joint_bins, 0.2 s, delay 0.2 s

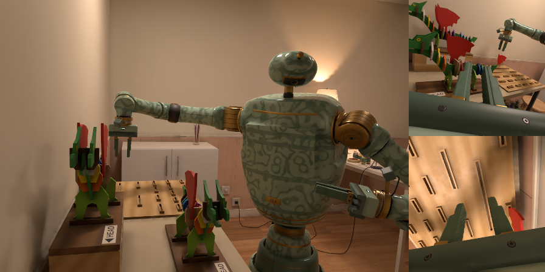R joints 104 81 -84 90 -131 120 -87, 455 -533 194, 3 -1 -100, 82 -58 3, 36. L joints -17 49 18 124 -49 60 -103, 388 245 213, 40 -90 16, -92 -40 1, 17. Torso joints 261. Base. Camera 1151 506 428, -75 -65 -12, -66 75 4

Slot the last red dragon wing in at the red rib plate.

123 124 128 90 132 117 100 83 128 128 128 128 128 128 128 38 128 128 128 128
